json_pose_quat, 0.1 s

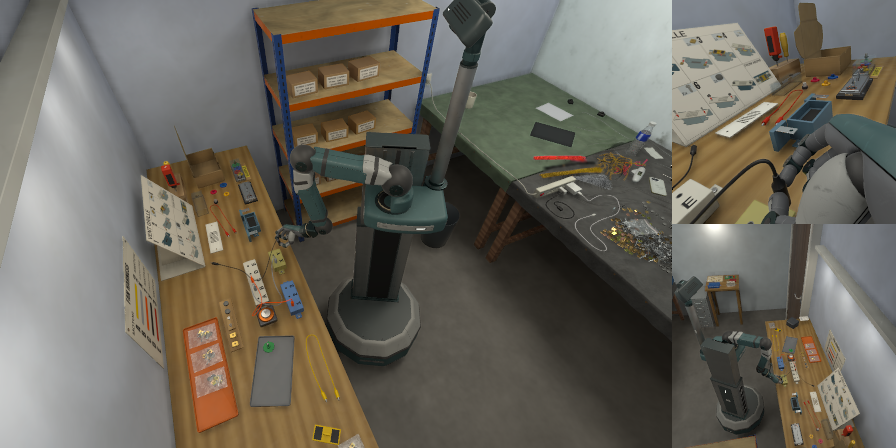R 74 -479 76, 51 -60 -61, -75 -66 2, 2, tips 18 34 107, 20 56 108, 6 45 63. Base. Camera 1029 -130 1311, -66 -6 -75, -9 100 0
{"arm": {"position": [0.074, -0.479, 0.076], "rotation": [0.188, 0.820, -0.367, 0.397], "gripper": 0.002, "thumb": [0.018, 0.034, 0.107], "index": [0.020, 0.056, 0.108], "middle": [0.006, 0.045, 0.063]}, "base": [0.000, 0.000, 0.000]}

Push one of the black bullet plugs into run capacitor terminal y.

{"arm": {"rotation": [0.188, 0.820, -0.366, 0.398], "gripper": 0.000, "thumb": [0.019, 0.041, 0.103], "index": [0.020, 0.049, 0.104], "middle": [0.006, 0.045, 0.064]}}
